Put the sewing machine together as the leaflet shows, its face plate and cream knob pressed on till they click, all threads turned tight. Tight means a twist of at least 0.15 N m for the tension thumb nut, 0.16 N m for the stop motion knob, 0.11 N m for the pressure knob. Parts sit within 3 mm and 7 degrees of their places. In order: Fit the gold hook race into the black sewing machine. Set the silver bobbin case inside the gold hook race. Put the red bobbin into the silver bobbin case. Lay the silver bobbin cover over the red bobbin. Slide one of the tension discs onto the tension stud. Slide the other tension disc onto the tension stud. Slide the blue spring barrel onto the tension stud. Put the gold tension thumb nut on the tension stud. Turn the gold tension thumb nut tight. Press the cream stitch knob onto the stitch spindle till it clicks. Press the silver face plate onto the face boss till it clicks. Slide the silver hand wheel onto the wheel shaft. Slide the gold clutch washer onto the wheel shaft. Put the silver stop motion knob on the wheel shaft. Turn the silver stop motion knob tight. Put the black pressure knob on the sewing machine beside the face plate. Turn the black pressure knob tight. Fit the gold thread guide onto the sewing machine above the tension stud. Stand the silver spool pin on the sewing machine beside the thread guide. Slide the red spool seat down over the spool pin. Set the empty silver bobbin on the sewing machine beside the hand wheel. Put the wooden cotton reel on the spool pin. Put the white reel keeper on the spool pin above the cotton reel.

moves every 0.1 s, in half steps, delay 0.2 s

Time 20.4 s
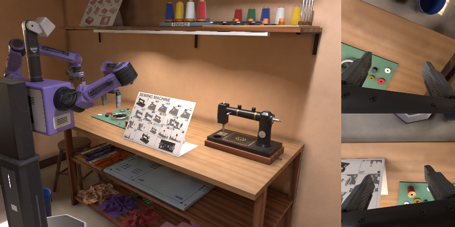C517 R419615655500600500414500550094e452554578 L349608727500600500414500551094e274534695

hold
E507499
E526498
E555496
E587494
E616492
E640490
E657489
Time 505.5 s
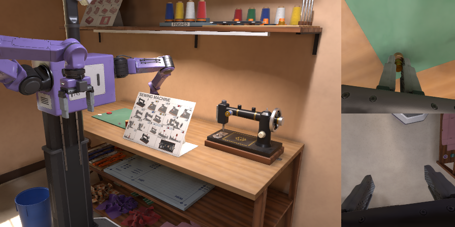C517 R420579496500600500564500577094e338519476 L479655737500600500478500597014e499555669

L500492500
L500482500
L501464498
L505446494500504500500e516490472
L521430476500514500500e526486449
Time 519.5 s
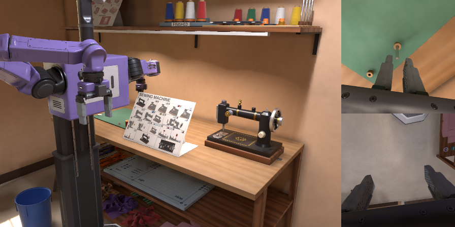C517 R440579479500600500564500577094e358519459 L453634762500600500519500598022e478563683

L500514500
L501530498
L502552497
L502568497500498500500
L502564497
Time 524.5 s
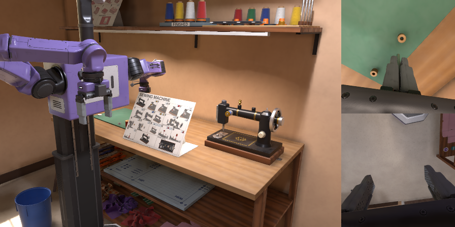C517 R440579479500600500564500577094e358519459 L464635755500600501535499594007e492559678

L634418391497562500500
L630422386497560500500
L629428382497560500500
L627432378497558500500
L626434372499558502500
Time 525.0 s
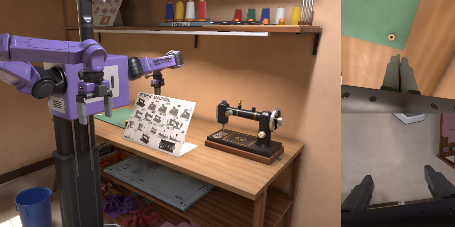C517 R440579479500600500564500577094e358519459 L490619735500600501568499573007e515545656

L624436368499558502500
L622440364499556502500
L620442360497554500500e524458347
L618446356497554500500e511464347
L616448355497552500500e500470349
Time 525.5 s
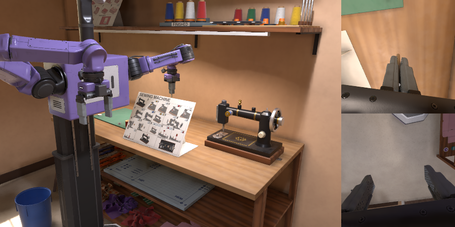C517 R440579479500600500564500577094e358519459 L513607710500600501591499542007e525535628

L613452352497552500500e488472352
L612454351499550502500e477476359
L610456347499550502500e467478366
L608458346499548502500e459480376
L608460343497548500500e454482386
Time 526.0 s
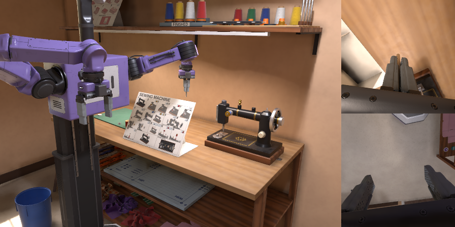C517 R440579479500600500564500577094e358519459 L535597682500600501600500510007e523530599

L606462342497548500500e450484398
L605464341497546500500e450486411
L602468341497544500500e450488424
L598470343500542500500e453490433
L592474351500540500500e461492450
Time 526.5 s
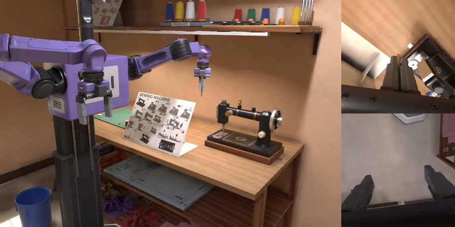C517 R440579479500600500564500577094e358519459 L555590652500600500598501478007e514527579

L575476376500534500500e470492464
L556482407498524499500e481494478
L533490444498514499500
L516494472
hold
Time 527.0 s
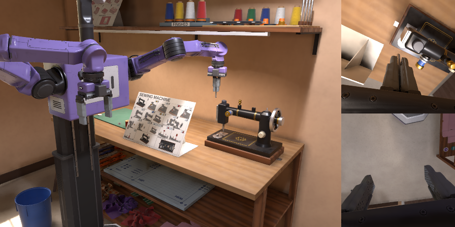C517 R440579479500600500564500577094e358519459 L569586629500600501591501459007e508526572

hold
hold
L500500500
hold
hold
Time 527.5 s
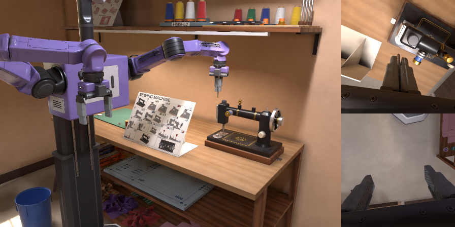C517 R440579479500600500564500577094e358519459 L570586628500600500591500458007e508526571

B506500500
B518500500
B534500500
B547500500
B556500500
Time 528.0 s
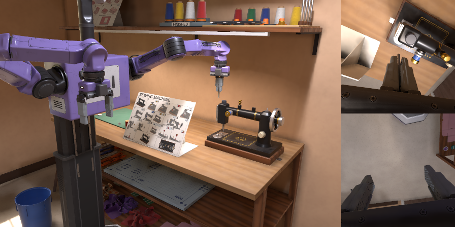C517 R443578476501600499564500577094e363519455 L574585625501600500591499458007e513526567

B561500500
B562500500
B558500499
B549500499
B537500500
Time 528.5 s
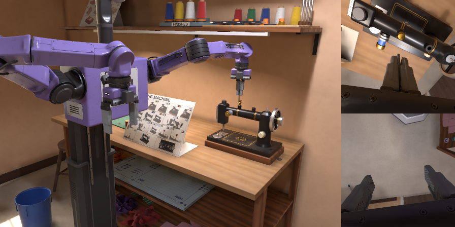C517 R468579455500600500564500577094e386519435 L599586603500600500591501458007e536526548

B523500500
hold
hold
hold
hold
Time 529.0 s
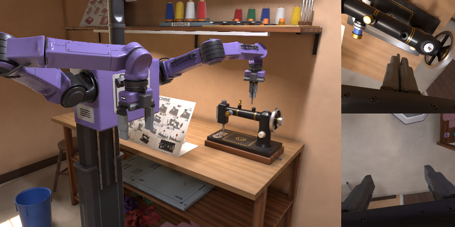C517 R476579448500600500564500577094e395519429 L607586596500600501591501458007e544526541

hold
hold
hold
hold
hold
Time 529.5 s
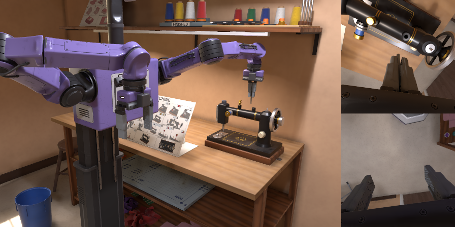C517 R476579448500600500564500577094e394519429 L607586596500600500591501458007e544526541

hold
hold
hold
hold
L506500509
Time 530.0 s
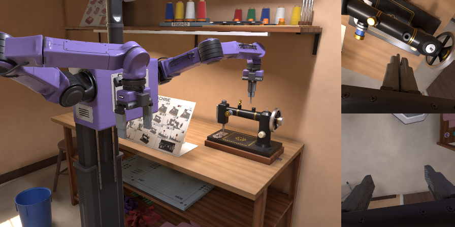C517 R476579448500600500564500577094e394519429 L607586597500600500591500458007e544526541

L515500519
L528506529
L538514536
L534524534
L527528528500502500500
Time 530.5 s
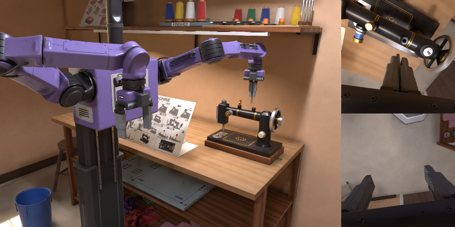C517 R476579448500600500564500577094e394519429 L610587600500600500591501458007e547526545

L515526517e517520513
L507520508
hold
hold
hold
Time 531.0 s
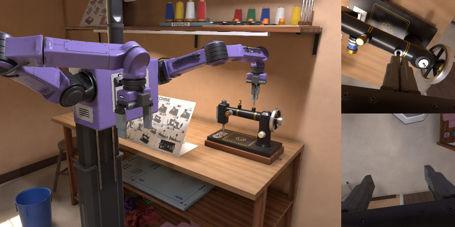C517 R476579448500600500564500577094e394519429 L613591604499600500590501457007e551529548

hold
L500500500
hold
L500504500
L500506500
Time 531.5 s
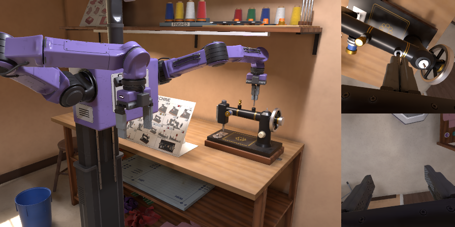C517 R476579448500600500564500577094e394519429 L613592604500600500590501457007e551530548

L500508500
L500510500
L500510500
L500510500
L500508500
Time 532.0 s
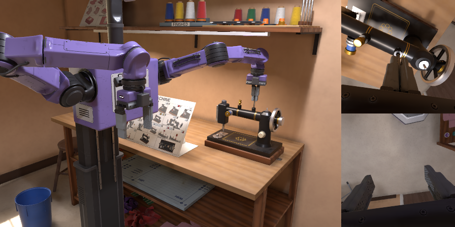C517 R476579448500600500564500577094e394519429 L613593604500600500590501457007e551530548

L500508500
L500510500
L500510500
L500512500
L500512500
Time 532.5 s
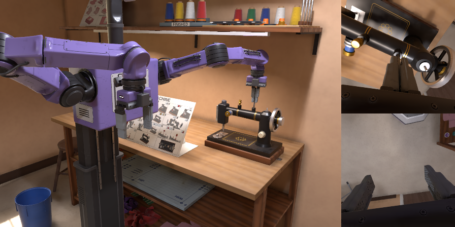C517 R476579448500600500564500577094e394519429 L613595604499600500590501457007e552531548

L500512500
L500512500
hold
hold
hold
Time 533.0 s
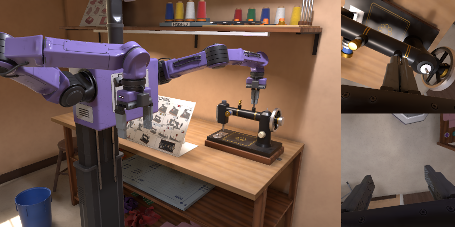C517 R476579448500600500564500577094e394519429 L613597604499600500590501457007e552532548

hold
hold
L500502500500498500513
hold
hold
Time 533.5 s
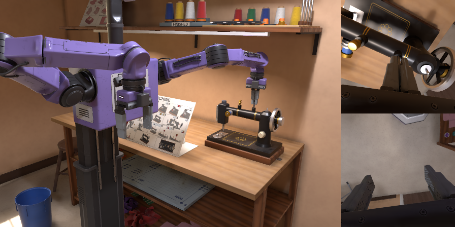C517 R476579448500600500564500577094e394519429 L613598604500600500590500457020e552532548

hold
L498498499
L495496494
L491490483
L483484467e479494471
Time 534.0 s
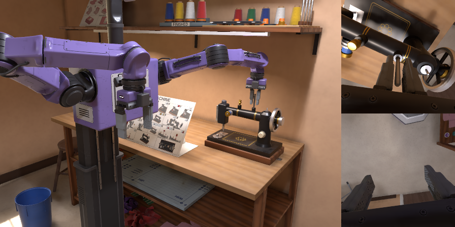C517 R476579448500600500564500577094e394519429 L613598603500600500591500458020e552532548

L471478455500498500500e468488460
L449480461499490502500e461486455
L424486477498478503500e458484456
L394498510497462508500e464486465
L368512540496448509500e472488474
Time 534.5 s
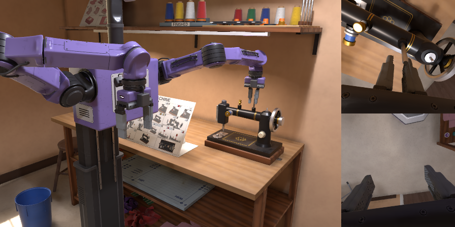C517 R476579448500600500564500577094e394519429 L607594597500600500592500461020e546530540

L350522564496436512500e485494486
L340528577497430513512e497494500
L337530584498426516500e513500515
L338532590498424516525e528504529
L341534595499424517500e543510546
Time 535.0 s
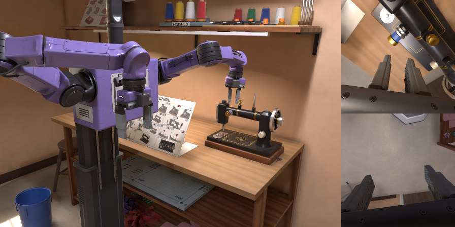C517 R476579448500600500564500577094e394519429 L579598608494600496600506500032e543528538

L346536599502424517503e554516564
L351538603504426518500e562520583
L353538607505426519500e569528601
L358538610505426519500e570536622
L360540614507426520500e567542639
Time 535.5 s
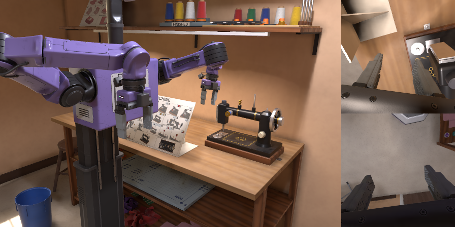C517 R476579448500600500564500577094e394519429 L550605627486599491586516548057e553531550

L363542620508426519500e558546658
L368542623510426520500e544550670
L373544627511426521500e527552679
L378546630511426521500e509554683
L380548634513428523500e490554681
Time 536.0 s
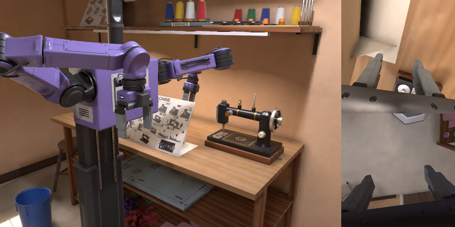C517 R476579448500600500564500577094e394519429 L522614652478597486546522586057e564539580

L383548640515428524500e470554681
L386550642515428524500
L391550646516428525500
L396552649519430525500
L400552650519432525500
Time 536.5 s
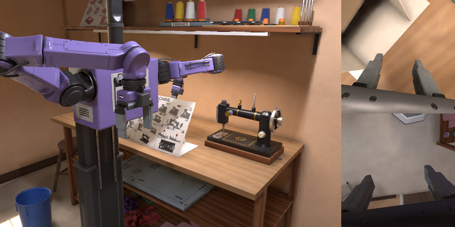C517 R476579448500600500564500577094e394519429 L503622675472594482502519598057e558548615

L409552649519434525500
L417550641519438522500
L434540616517450518500
L450530588515464514500
L470518553510478510500
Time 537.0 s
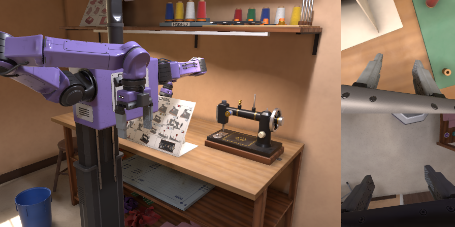C517 R476579449500600500564500577094e394519429 L487632703465591478459506591057e537556641

hold
L494502511503496502500
hold
hold
hold
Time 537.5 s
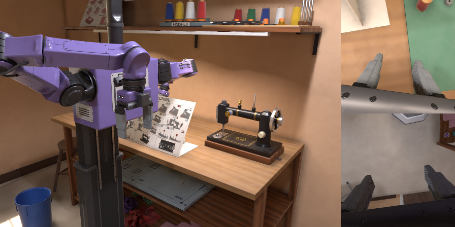C517 R476579448500600500564500577094e394519429 L483634709464591478450501587057e530557646

hold
L500500500
B497500500
B490500500
B480500500
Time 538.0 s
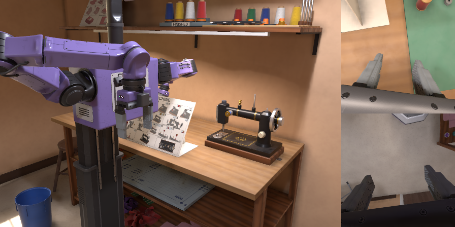C517 R476579448500600500564500577094e394519429 L483634709463591479450500587057e529557646

B470500500
B461500500
B453500500
B446500500
B440500501
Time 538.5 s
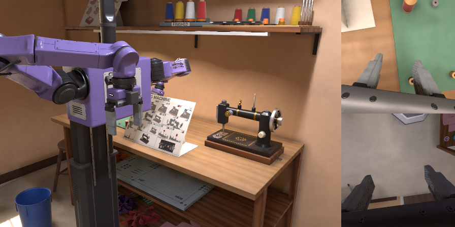C517 R463579459500600500564500577094e382519439 L470634720463591479450500587057e517557657

B435500501
B431500501
B428500500
B427500500
B427500500
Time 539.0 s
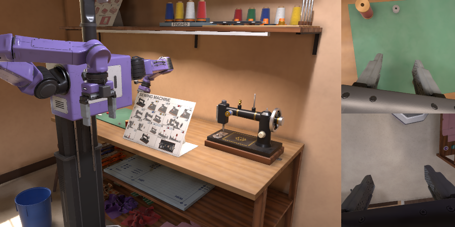C517 R438579481500600500564500577094e356519461 L444634742464591479450500587057e491557679

B428500501
B431500501
B436500501
B441500500
B447500500
